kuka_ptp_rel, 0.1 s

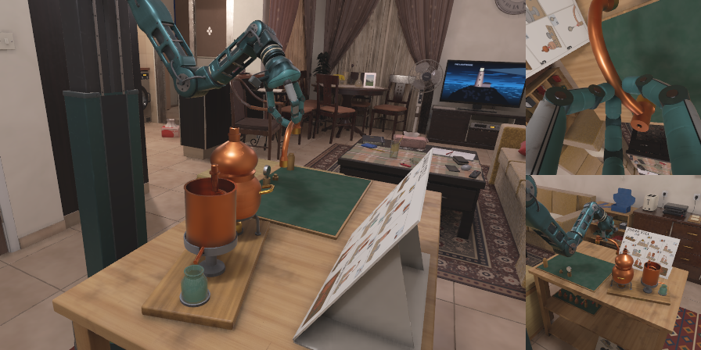R joints -1 30 98 -26 -81 -130, 636 -11 294, 36 7 -93, -62 76 -18, 9, tips 0 -8 149, 17 10 153, -9 5 150. Torso joints 754. Base. Camera 977 -863 453, -42 84 -33, 89 46 4

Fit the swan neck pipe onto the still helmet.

PTP_REL {A1 3.08, A2 1.07, A3 -0.38, A4 2.86, A5 0.16, A6 -3.09}
GRIP(0.0)
